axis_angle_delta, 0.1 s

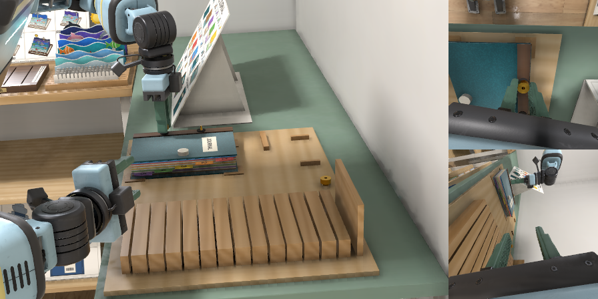R 335 -126 145, 36 93 -8, -8 12 99, 45. L 378 316 67, 1 0 -100, 21 98 0, 20. Base. Camera 446 -1199 628, 4 92 -38, 100 -6 -5

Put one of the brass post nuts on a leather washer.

right position: 0.0 0.0 0.0; rotation: -0.19 0.98 0.02 0.1
left position: 0.0 0.0 -0.3; rotation: 0.01 0.00 -1.00 27.5; gripper: 0.0
base: 0.0 0.0 0.0
